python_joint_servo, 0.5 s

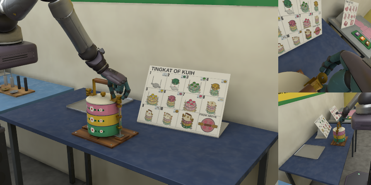R joints 95 71 47 119 30 -42 -53, 359 -335 209, 15 8 -99, 47 -88 0, 26, tips 15 25 125, 24 66 126, 6 66 125, -10 43 56, -22 42 51. Torso joints 916. Base. Camera -695 -1260 659, 75 58 -30, 61 -79 -1
arm.servo_j([1.656, 1.239, 0.812, 2.078, 0.524, -0.741, -0.929])
arm.gripper.move(0.026)
arm.move_thumb(0.015, 0.025, 0.125)
arm.move_index(0.024, 0.066, 0.126)
arm.move_middle(0.006, 0.066, 0.125)
arm.move_ring(-0.010, 0.043, 0.056)
arm.move_little(-0.022, 0.042, 0.051)
torso.move(0.916)
base.move(0.000, 0.000, 0.000)

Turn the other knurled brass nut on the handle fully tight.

arm.servo_j([1.686, 1.192, 0.705, 1.801, 0.112, 0.196, -1.319])
arm.gripper.move(0.030)
arm.move_thumb(0.015, 0.023, 0.125)
arm.move_index(0.024, 0.068, 0.126)
arm.move_middle(0.006, 0.068, 0.125)
arm.move_ring(-0.010, 0.042, 0.060)
arm.move_little(-0.022, 0.041, 0.054)
